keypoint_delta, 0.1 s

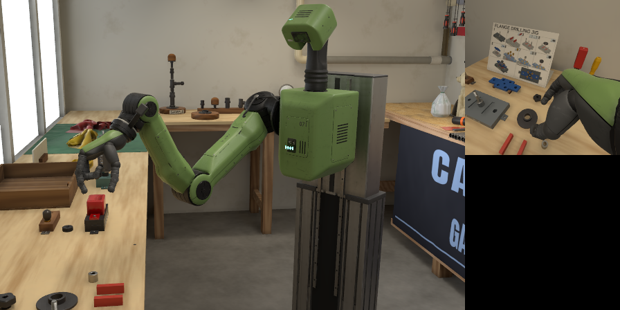R -298 331 1113, 10 88 -47, -97 -1 -23, 27, tips 16 18 124, 15 75 125, 6 43 74, -10 40 66. Base. Camera 565, 0 22 98, 100 -1 0

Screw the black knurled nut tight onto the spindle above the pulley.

R479514524496503501486502506t500500500i501500500m500500500r500500499 B500500500
